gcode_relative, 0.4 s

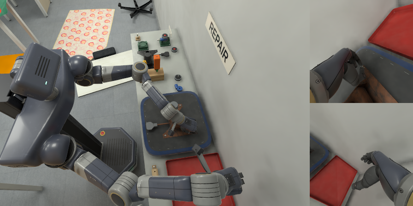R 682 -325 375, 0 0 -100, 98 21 0, 88, tips 15 -4 124, 21 99 126, 4 99 125, -12 99 122, -28 99 105. L 657 -51 86, 11 -4 -99, -96 27 -12, 1, tips 17 -34 106, 19 -56 108, 6 -44 70, -10 -41 62, -21 -39 56. Base. Camera 460 -374 1039, 0 49 -87, 100 -3 -2

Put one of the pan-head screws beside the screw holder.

T1 G91 G1 X0.0 Y0.0 Z0.0 A0.0 B0.0 C0.0 S87.9
T2 G91 G1 X-46.8 Y-68.4 Z5.6 A0.0 B0.1 C-6.7 S0.3
